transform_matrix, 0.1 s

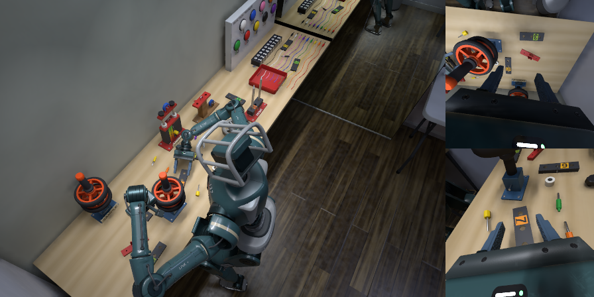R 388 -159 65, -11 83 -54, 99 13 1, 66. L 343 234 378, 12 -5 -99, 38 92 0, 66. Base. Camera -122 613 1521, 19 -55 -81, -95 -31 -1
right matrix: -0.075 0.991 -0.106 0.388 0.535 0.130 0.835 -0.159 0.842 0.006 -0.540 0.065; gripper: 0.066
left matrix: -0.916 0.382 0.124 0.343 0.378 0.924 -0.052 0.234 -0.134 0.000 -0.991 0.378; gripper: 0.066
base: 0.000 0.000 0.000

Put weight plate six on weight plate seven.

right matrix: -0.065 0.992 -0.104 0.388 0.533 0.123 0.837 -0.157 0.844 -0.002 -0.537 0.038
